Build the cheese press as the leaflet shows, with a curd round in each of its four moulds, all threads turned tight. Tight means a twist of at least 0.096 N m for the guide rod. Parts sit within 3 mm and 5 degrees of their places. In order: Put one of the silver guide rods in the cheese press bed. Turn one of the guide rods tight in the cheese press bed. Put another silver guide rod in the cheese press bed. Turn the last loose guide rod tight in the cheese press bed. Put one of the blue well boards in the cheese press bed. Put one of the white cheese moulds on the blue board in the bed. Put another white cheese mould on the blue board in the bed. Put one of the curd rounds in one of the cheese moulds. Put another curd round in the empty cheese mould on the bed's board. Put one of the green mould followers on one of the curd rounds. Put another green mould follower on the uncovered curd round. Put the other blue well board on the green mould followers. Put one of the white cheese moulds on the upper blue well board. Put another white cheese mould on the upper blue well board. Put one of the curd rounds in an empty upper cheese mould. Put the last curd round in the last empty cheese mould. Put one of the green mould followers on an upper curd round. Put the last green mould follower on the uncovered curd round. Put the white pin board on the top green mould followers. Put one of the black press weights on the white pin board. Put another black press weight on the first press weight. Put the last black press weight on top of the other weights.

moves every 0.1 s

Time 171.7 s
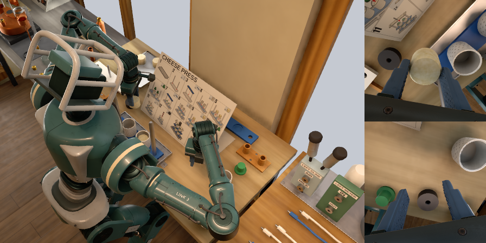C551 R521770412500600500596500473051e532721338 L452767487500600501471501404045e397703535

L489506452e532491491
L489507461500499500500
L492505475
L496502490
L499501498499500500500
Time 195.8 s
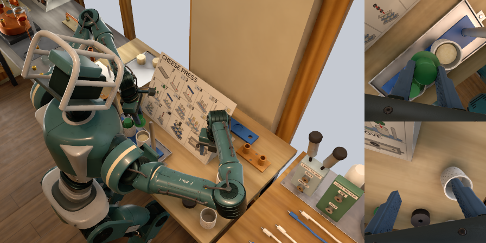C551 R534771424500600500596500473075e536709349 L461768462517598498484500401030e415697529

L509514463
L507509475500501500500
L503504489
hold
hold
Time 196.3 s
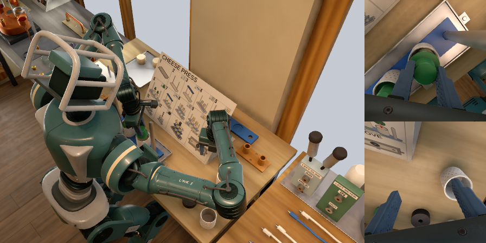C551 R534770424500600500596500473075e536709349 L464771453517598497483500401030e428696521

hold
L501507500
L501514501
L501514501
L500511500
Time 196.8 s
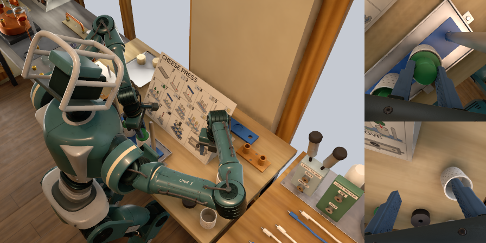C551 R534770424500600500596500473075e536709349 L464776453517599497483500401030e430699521

L500510500
L500508500
L500504500
hold
hold
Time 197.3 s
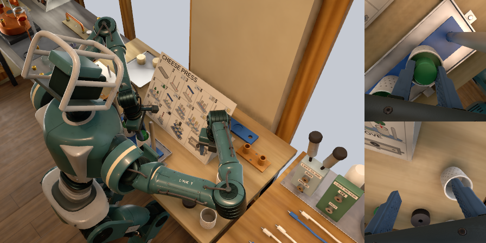C551 R534770424500600500596500473075e536709349 L464779453517598497483500401030e431701521

L500501500500500500516
hold
hold
hold
L500498500
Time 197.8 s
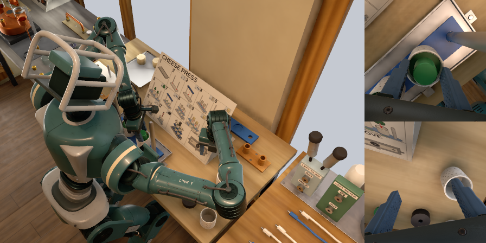C551 R534770424500600500596500473075e536709349 L464779453517598497483500401046e431701521

L500489500
L501479501
L503472507500497501500
L507470514500495502500
L514471523500491504500e483487505
